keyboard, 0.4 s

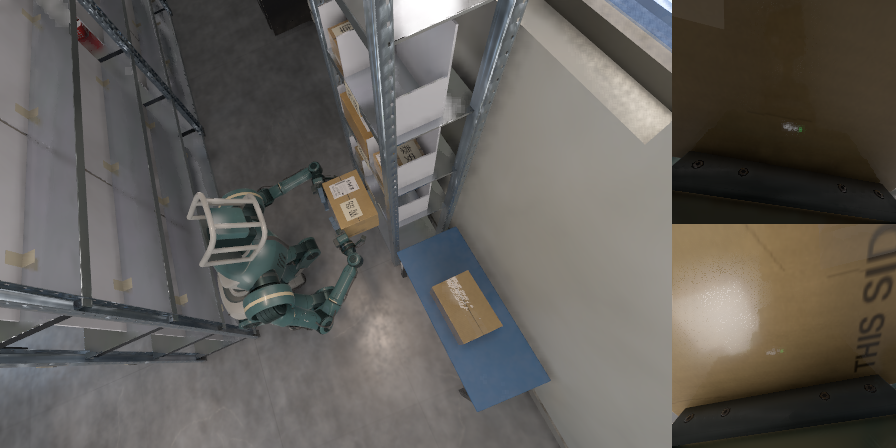R -272 1383 580, -47 -1 88, -1 100 0, 80. L -314 1382 682, 25 0 -97, 2 -100 0, 78. Base. Camera 1619, -17 91 38, 98 19 0

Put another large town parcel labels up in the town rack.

R> d6 f1 w3 L> d5 f1 w3
